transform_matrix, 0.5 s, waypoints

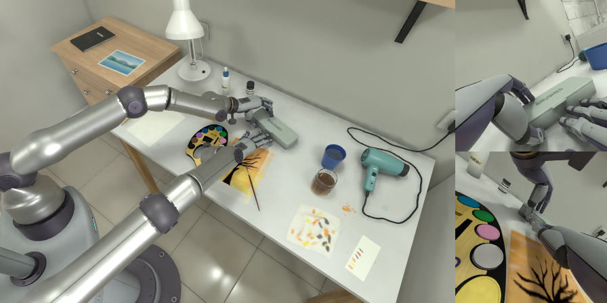R 725 170 715, 27 9 -96, 91 31 28, 34, tips 61 114 82, 33 159 105, 5 170 111, -22 160 106. L 843 269 785, 47 -18 -86, -88 -10 -46, 63, tips 17 -12 137, 26 -89 138, 6 -94 138, -16 -95 134. Camera 432 -337 1579, 22 53 -82, 92 -38 0
right matrix: -0.325 0.907 0.269 0.725 0.946 0.312 0.089 0.170 -0.003 0.283 -0.959 0.715; gripper: 0.034; thumb: 0.061 0.114 0.082; index: 0.033 0.159 0.105; middle: 0.005 0.170 0.111; ring: -0.022 0.160 0.106
left matrix: 0.006 -0.883 0.470 0.843 -0.978 -0.104 -0.182 0.269 0.210 -0.459 -0.864 0.785; gripper: 0.063; thumb: 0.017 -0.012 0.137; index: 0.026 -0.089 0.138; middle: 0.006 -0.094 0.138; ring: -0.016 -0.095 0.134

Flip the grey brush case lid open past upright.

right matrix: -0.325 0.906 0.271 0.730 0.946 0.311 0.092 0.171 -0.002 0.287 -0.958 0.736; gripper: 0.033; thumb: 0.061 0.114 0.081; middle: 0.005 0.168 0.112
left matrix: 0.008 -0.885 0.465 0.842 -0.977 -0.106 -0.186 0.269 0.214 -0.452 -0.866 0.782; gripper: 0.046; thumb: 0.017 -0.018 0.136; index: 0.026 -0.088 0.138; middle: 0.005 -0.089 0.138
